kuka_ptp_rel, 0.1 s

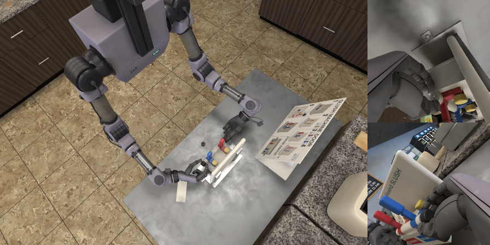R joints 4 8 74 105 -56 -11, 480 -87 962, -1 100 0, 100 1 -4, 25, tips 15 26 125, 22 67 125, 5 66 125, -11 40 66, -27 38 59. L joints 18 4 76 58 -100 103, 481 96 959, 1 -100 0, 21 1 98, 26, tips 15 -26 124, 22 -67 125, 5 -67 125, -11 -40 66, -27 -37 60. Torso joints 620. Base. Camera 640 -277 2010, -34 25 -91, 71 70 -7

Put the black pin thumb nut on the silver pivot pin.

R: PTP_REL {A1 1.65, A2 0.13, A3 -4.34, A4 4.05, A5 -3.02, A6 -8.06}
R: GRIP(16.6)
R: SET_index({index_x -0.1, index_y -1.7, index_z 0.0})
L: PTP_REL {A1 1.92, A2 -0.04, A3 -3.33, A4 0.58, A5 -2.18, A6 3.22}
L: GRIP(18.0)
L: SET_index({index_x -0.1, index_y 1.2, index_z 0.0})
L: SET_middle({middle_x 0.0, middle_y 1.2, middle_z 0.0})
